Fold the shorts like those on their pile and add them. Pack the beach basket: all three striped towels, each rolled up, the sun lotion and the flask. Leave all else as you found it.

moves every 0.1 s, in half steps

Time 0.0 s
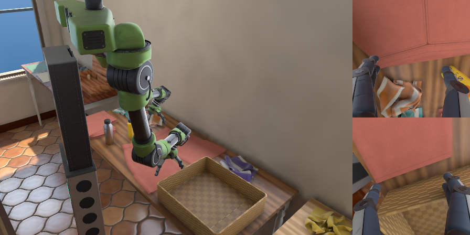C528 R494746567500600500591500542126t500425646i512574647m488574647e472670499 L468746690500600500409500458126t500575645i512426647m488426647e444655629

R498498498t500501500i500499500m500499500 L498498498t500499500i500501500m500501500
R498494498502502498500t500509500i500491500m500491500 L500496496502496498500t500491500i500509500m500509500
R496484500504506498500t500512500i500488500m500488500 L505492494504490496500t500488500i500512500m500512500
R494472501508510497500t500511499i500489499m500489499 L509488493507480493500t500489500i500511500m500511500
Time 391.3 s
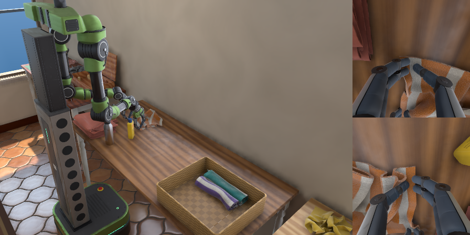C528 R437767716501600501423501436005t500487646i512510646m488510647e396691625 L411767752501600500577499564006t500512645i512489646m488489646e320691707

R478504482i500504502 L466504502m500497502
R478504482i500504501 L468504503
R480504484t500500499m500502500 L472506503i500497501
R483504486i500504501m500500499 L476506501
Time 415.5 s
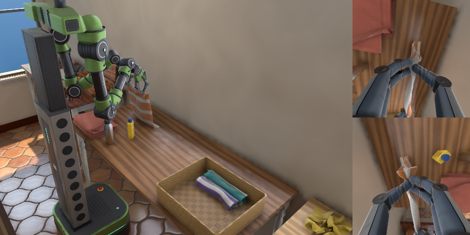C528 R447694711510599507421512440000t500492645i512506646m488505647e399691632 L417694747509599508573488567000t500509644i512493646m488493646e332691711

R498466498e500468500 L498466498e500468500
R498448498e502452504 L498446500e502452500
R498434498e503444508 L498434498e508446503
R498434498e503444508 L498434498e508444503
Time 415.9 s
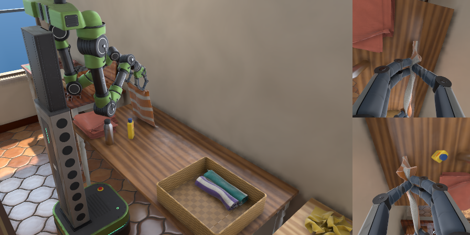C528 R447687711510599507421512440000t500492645i512506646m488505647e400684633 L417687747509599508573488567000t500509644i512493646m488493646e332685711

R498436498e503444506 L498438498e504444500
R498444500e500444502 L498444500e500444500
R498444500e500444500 L498444500e500444500
R498450500e498444496 L498450500e496444500
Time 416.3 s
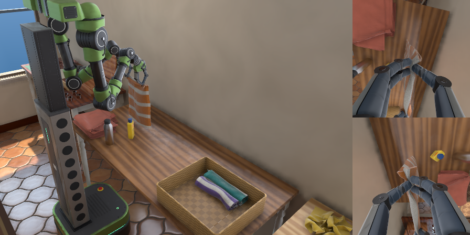C528 R447677711510599507421512440000t500492645i512506646m488505647e400675633 L417677747509599508573488567000t500509644i512493646m488493646e333676711

R498462498e497450492 L498462498e490450497
hold
hold
hold
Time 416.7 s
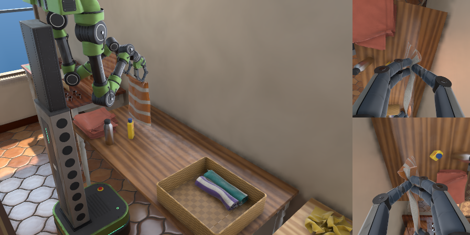C528 R447673711510599507421512440000t500492645i512506646m488505647e399669632 L417673747509599508573488567000t500509644i512493646m488493646e331669711

hold
hold
hold
R498498498
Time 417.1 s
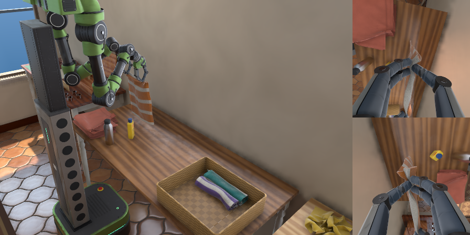C528 R447673711510599507421512440000t500492645i512506646m488505647e399669632 L417673747509599508573488567000t500509644i512493646m488493646e332669711

B500497500
B500491500
B500482500
B500473501
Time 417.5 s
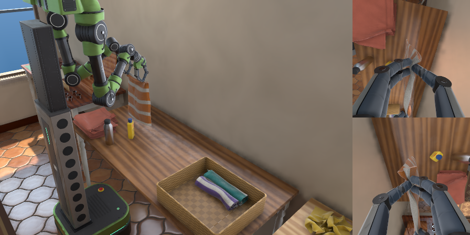C528 R448672710510599507421512440000t500492645i512506646m488505646e402669629 L418673746509599508573488567000t500509644i512493646m488493646e334669708

L505498490502498500500 B499464501
B499456501
B499449500
B499443501
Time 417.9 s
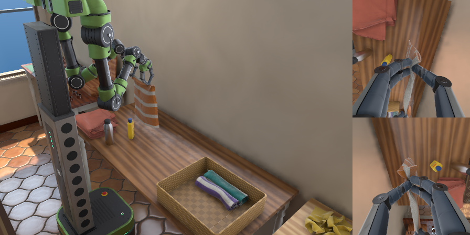C528 R458673698510599507421512440000t500492645i512506646m488505646e412669616 L428673734509599508572488568000t500509644i512493646m488493646e344669695

B499439501
B499435501
B499433501
B499431501
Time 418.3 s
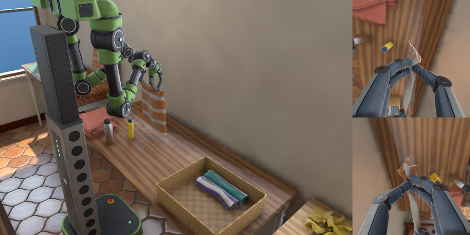C528 R474673678510599507421512440000t500492645i512506646m488505646e429669596 L444673714509599508572488568000t500509644i512493646m488493646e361669674

B499431501
B499431501
B499434501
B500438501
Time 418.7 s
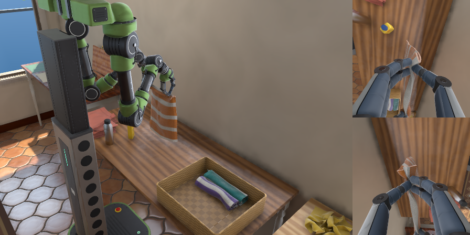C528 R494673654510599508421512440000t500492645i512506646m488505646e447669574 L464673689509599508572488569000t500509644i512493646m488493646e378669653

B500443501
B499449501
B499456501
B499464501
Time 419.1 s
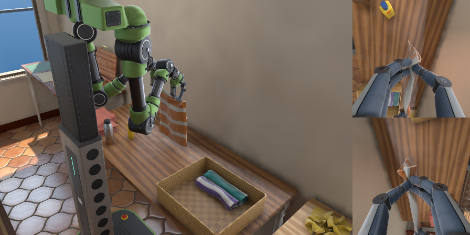C528 R508673637509599508421512440000t500492645i512506646m488505646e461669558 L478673673509599509572488569000t500509644i512493646m488493646e392669636

B500472501
B500481500
B500490500
hold
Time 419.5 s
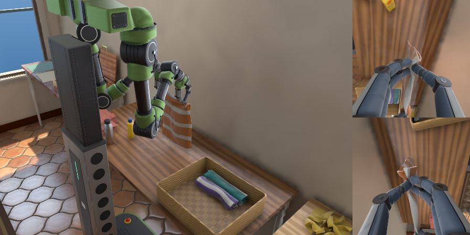C528 R514673630509599508421512439000t500492645i512506646m488505646e466669551 L483673666509599509572488569000t500509644i512493646m488493646e397669629

hold
hold
hold
hold
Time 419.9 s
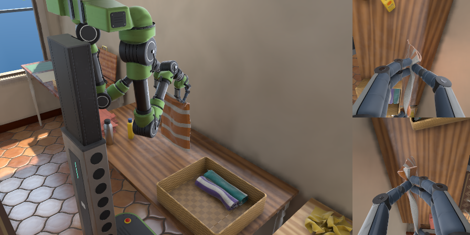C528 R513672632510599507421512439000t500492645i512506646m488505646e466669551 L482673667509599508571488569000t500509644i512493646m488493646e397669629

hold
hold
hold
hold
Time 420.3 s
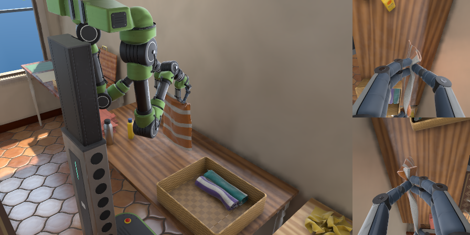C528 R513673631510599508421512439000t500492645i512506646m488505646e466669551 L483673666509599508572488569000t500509644i512493646m488493646e398669629

hold
hold
hold
hold
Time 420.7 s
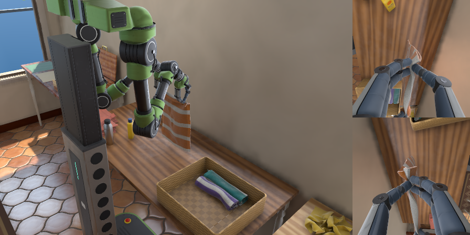C528 R513673631510599507421512439000t500492645i512506646m488505646e466669551 L482673667509599508571488569000t500509644i512493646m488493646e398669629

hold
hold
hold
hold
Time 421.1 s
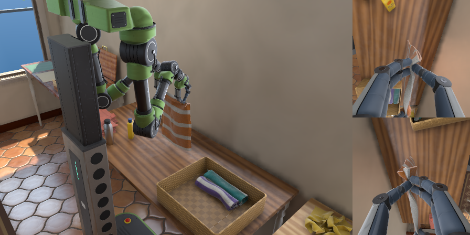C528 R513673631510599507421512439000t500492645i512506646m488505646e466669551 L483673667509599508571488569000t500509644i512493646m488493646e398669629

hold
hold
hold
hold
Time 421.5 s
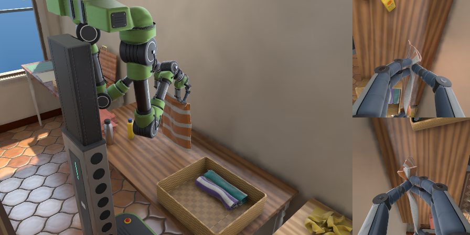C528 R513673631510599507421512439000t500492645i512506646m488505646e466669551 L483673667509599508571488569000t500509644i512493646m488493646e398669629

hold
hold
hold
hold
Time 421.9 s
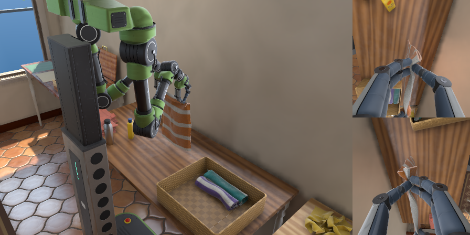C528 R513673631510599507421512439000t500492645i512506646m488505646e466669551 L483673667509599508571488569000t500509644i512493646m488493646e398669629

hold
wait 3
R493498491498500502500 L493498491498500502500
R488500483498500504500 L488498485496500504500
R479500472495500508500 L479500474493500507500
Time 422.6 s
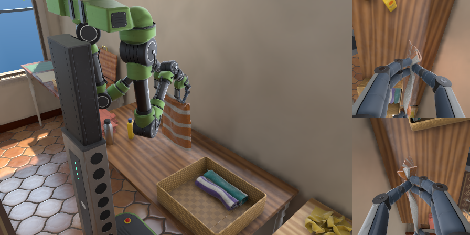C528 R512673630508599507421511439000t500492645i512506646m488505647e466669551 L482673665508599507572490569000t500509644i512493646m488493646e397669629

R472500463493500509500 L472500465493500509500
R466500458491500511500 L468500458491502511500
R464502456489502513500 L466500456491502511500
R464502456491502513500 L464502458489502511500
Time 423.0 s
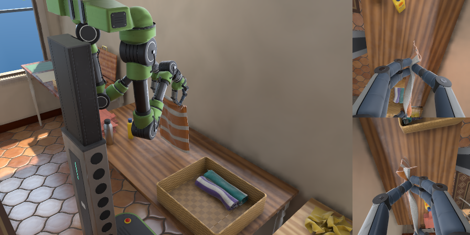C528 R508673624503600502421504439000t500492645i512506646m488505647e465669548 L477673660503600503572496569000t500509644i512493646m488493646e396669629

R464502458491502513500 L464504460489500511500
R462504460491500513500 L464504462489500511500
R462504462489500511500 L462504462489500511500
R460504462489500511500 L460504464489502511500
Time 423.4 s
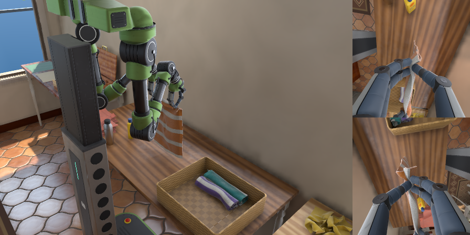C528 R501674617495600496420494440000t500492645i512506646m488505647e464669545 L471674653496600496573506569000t500509644i512493646m488493646e394669628

R460504464491500511500 L460504464489502511500
R460506464491500513500 L460504464489500511500
R458508463491500513500 L459506466491500511500
R458508463491500511500 L457508465491500511500
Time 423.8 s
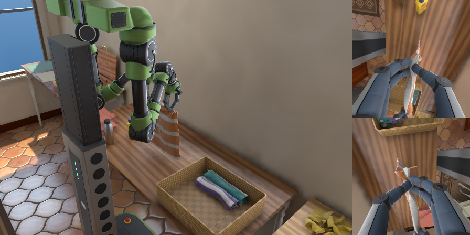C528 R494675611489599491421486440000t500493645i512506646m488505647e463669542 L464675647490599490572514568000t500509644i512493647m488493646e390669627

R457508465493500511500 L457510465491500511500
R457510465493500511500 L457512465491500511500
R459512466493500511500 L459512466491500509500
R465512470493500509500 L465510470491500509500
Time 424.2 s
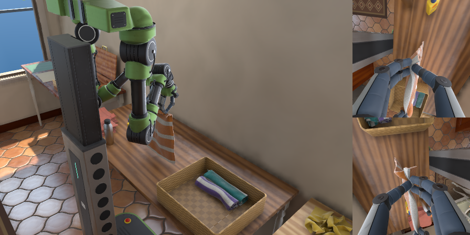C528 R488677605483598487422478441000t500493645i512506646m488505647e461669537 L458677641484598485571521567000t500509644i512493647m488493646e386669626

R474510477493500507500 L472510477
R487516489 L487516489
R502526500 L500526500498500502500
R515540512500500500500 L515540514
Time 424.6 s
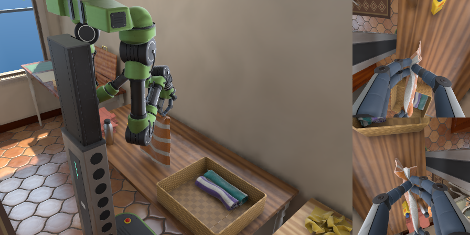C528 R486680604480597485423475442000t500493645i512506646m488505647e460669534 L456680640482597483571525566000t500509644i512493647m488493646e382669626

R526552521 L526552523500500500500
R533556528502500498500 L533556528502500498500
R539556532502500496500 L537554532
R543550535 L543548535504500496500
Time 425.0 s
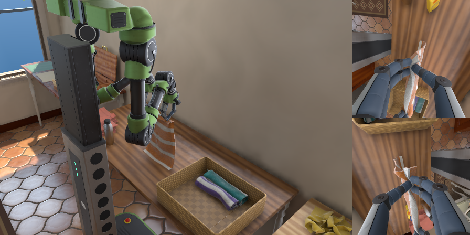C528 R491689609481597485423476441000t500493645i512506646m488505647e460669535 L461689644482597484571524566000t500509644i512493647m488493646e383669626

R546546537505500494500 L544544539505500494500
R548540541505500494500 L548542541505500494500
R550538541505500494500 L550540543505500494500
R552538544505500494500 L552538544505500494500
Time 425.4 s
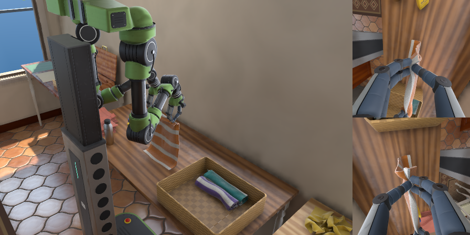C528 R500696615483598487422479441000t500493645i512506646m488505647e461669539 L469696651484598486572521567000t500509644i512493647m488493646e387669626

R552540542505500494500 L550540541505500494500
R550542541505500492500 L550542541505500494500
R546544539505500492500 L546544539505500492500
R544546537505500492500 L544546537507500493500
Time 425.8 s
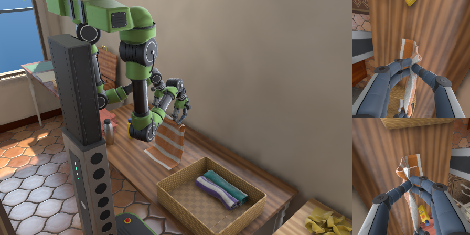C528 R508703623486599489421483441000t500493645i512506646m488505647e463669544 L478703659487598488572518567000t500509644i512493647m488493646e393669628

R543548535505500492500 L542548537507500493500
R543550535507500493500 L543550535507500493500
R543552535507500493500 L541552534507498493500
R541554534507500493500 L541554534507498493500
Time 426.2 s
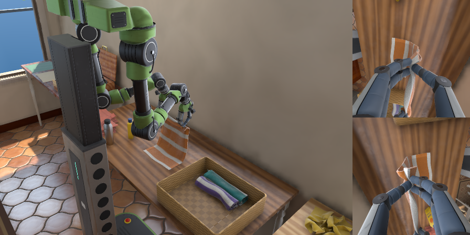C528 R515711629490599492421487440000t500493645i512506646m488505647e465669548 L485711664491599491572513568000t500509644i512493647m488493646e397669629

R541554534507500493500 L541554534507500493500
R539556532507500491500 L539556534507500493500
R537556530 L537556532507500493500
R531548525505500492500 L530548525507500493500
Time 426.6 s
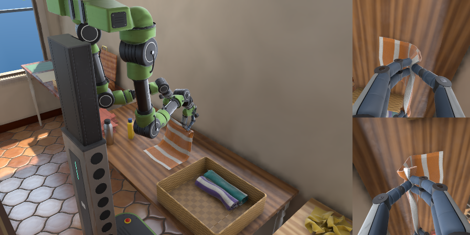C528 R522721634494600495420492440000t500493645i512506646m488505646e468669551 L492721670494600495573508568000t500509644i512493646m488493646e401669631

R524538521 L522538518
R513524511 L513524511
hold
R500502500502500498500
